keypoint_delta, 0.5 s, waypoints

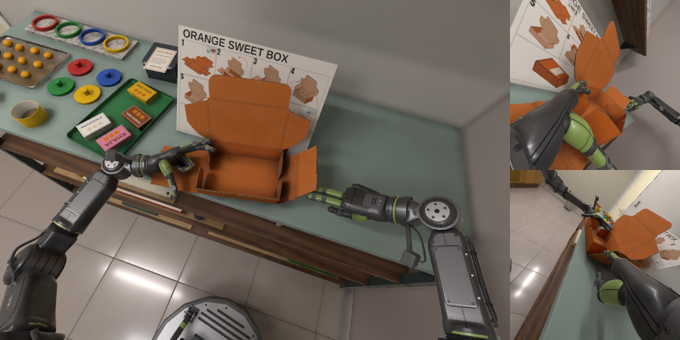R 259 599 189, -17 98 10, -86 -19 47, 57, tips 24 76 101, 29 144 95, 5 151 105, -9 38 59, -21 38 54. L -126 600 294, 83 12 -54, -56 19 -81, 96, tips 17 31 114, 29 -144 96, 21 -131 117, -10 -37 59, -21 -38 54. Base. Camera 1510, 6 89 46, 100 -6 0

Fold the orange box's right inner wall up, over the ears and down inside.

R488492506509501497500502500t500499500i497498503m497504496r500500500l500500500 L500509502499493497500504499t500500500i498500501m488503503r500500500l501500500 B500500500
